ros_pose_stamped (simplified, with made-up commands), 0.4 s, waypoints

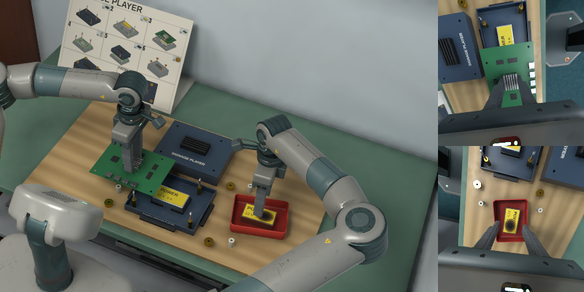R 608 -238 895, 0 0 -100, 100 9 0, 64. L 557 118 921, 0 1 -100, -100 -2 0, 36. Base. Camera -455 -482 2214, 65 23 -72, 40 -91 7
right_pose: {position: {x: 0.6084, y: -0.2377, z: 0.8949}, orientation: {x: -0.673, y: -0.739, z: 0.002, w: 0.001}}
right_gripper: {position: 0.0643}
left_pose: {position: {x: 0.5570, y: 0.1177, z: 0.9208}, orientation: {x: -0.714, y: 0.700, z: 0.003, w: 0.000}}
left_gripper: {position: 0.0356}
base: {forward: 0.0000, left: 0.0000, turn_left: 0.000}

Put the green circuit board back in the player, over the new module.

right_pose: {position: {x: 0.6083, y: -0.2381, z: 0.8950}, orientation: {x: -0.673, y: -0.739, z: 0.002, w: 0.000}}
left_pose: {position: {x: 0.5585, y: 0.0146, z: 0.9149}, orientation: {x: -0.714, y: 0.700, z: 0.000, w: -0.001}}
left_gripper: {position: 0.0253}
base: {forward: -0.0001, left: -0.0001, turn_left: 0.000}
